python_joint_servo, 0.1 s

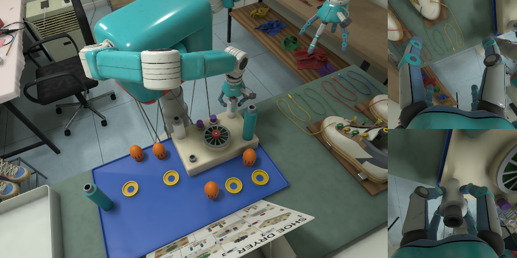R joints 111 19 -98 95 -71 64 50, 363 44 928, 0 1 -100, -75 -66 -1, 39, tips 0 -25 122, 27 0 123, 0 27 123, -25 0 123. L joints 96 59 -61 75 -80 111 -51, 521 298 1145, 0 0 -100, 0 -100 0, 126, tips 0 73 123, 73 0 123, 0 -73 123, -73 0 123. Torso joints 427. Base. Camera 761 -469 1631, -48 37 -80, 70 71 -9
right.servo_j([1.943, 0.323, -1.711, 1.662, -1.248, 1.110, 0.874])
right.gripper.move(0.039)
right.move_thumb(0.000, -0.025, 0.122)
right.move_index(0.027, 0.000, 0.123)
right.move_middle(0.000, 0.027, 0.123)
right.move_ring(-0.025, 0.000, 0.123)
left.servo_j([1.673, 1.032, -1.072, 1.304, -1.395, 1.938, -0.883])
left.gripper.move(0.126)
left.move_thumb(0.000, 0.073, 0.123)
left.move_index(0.073, 0.000, 0.123)
left.move_middle(0.000, -0.073, 0.123)
left.move_ring(-0.073, 0.000, 0.123)
torso.move(0.427)
base.move(0.000, 0.000, 0.000)

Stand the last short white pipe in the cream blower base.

right.servo_j([1.953, 0.330, -1.701, 1.664, -1.238, 1.120, 0.871])
right.gripper.move(0.059)
right.move_thumb(0.000, -0.038, 0.122)
right.move_index(0.039, 0.000, 0.123)
right.move_middle(0.000, 0.039, 0.123)
right.move_ring(-0.038, 0.000, 0.123)
left.servo_j([1.674, 1.033, -1.072, 1.305, -1.394, 1.938, -0.882])
